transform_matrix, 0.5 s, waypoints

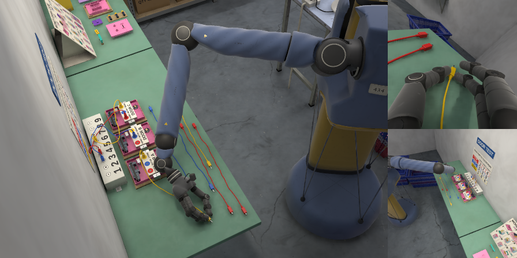R 570 -673 21, 57 71 -40, 81 -41 42, 11, tips 0 -14 175, 15 25 178, -15 13 177. Base. Camera 1211 -521 1375, -61 -15 -78, -14 99 -8
matrix: -0.130 0.809 0.573 0.570 0.564 -0.415 0.714 -0.673 0.816 0.416 -0.403 0.021; gripper: 0.011; thumb: 0.000 -0.014 0.175; index: 0.015 0.025 0.178; middle: -0.015 0.013 0.177
base: 0.000 0.000 0.000

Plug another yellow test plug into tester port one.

matrix: -0.129 0.810 0.573 0.570 0.572 -0.411 0.710 -0.673 0.810 0.419 -0.410 0.019; gripper: 0.000; thumb: 0.000 0.003 0.168; index: 0.015 0.026 0.178; middle: -0.015 -0.003 0.170
